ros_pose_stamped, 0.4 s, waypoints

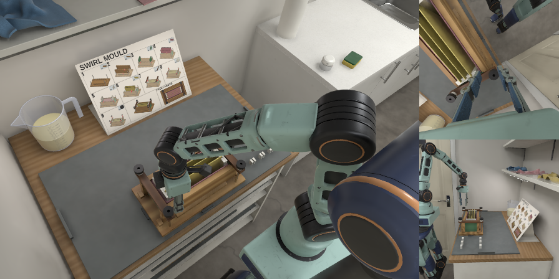R 322 239 206, -1 0 -100, -96 27 1, 46. Base. Camera 0 433 1052, 42 -39 -82, -60 -80 8
pose: {position: {x: 0.3222, y: 0.2390, z: 0.2057}, orientation: {x: 0.603, y: -0.798, z: -0.003, w: 0.002}}
gripper: {position: 0.0455}
base: {forward: 0.0000, left: 0.0000, turn_left: 0.000}

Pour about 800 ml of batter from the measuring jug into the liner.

pose: {position: {x: 0.3222, y: 0.2395, z: 0.2055}, orientation: {x: 0.603, y: -0.798, z: -0.002, w: 0.003}}
base: {forward: 0.0000, left: 0.0586, turn_left: 0.000}
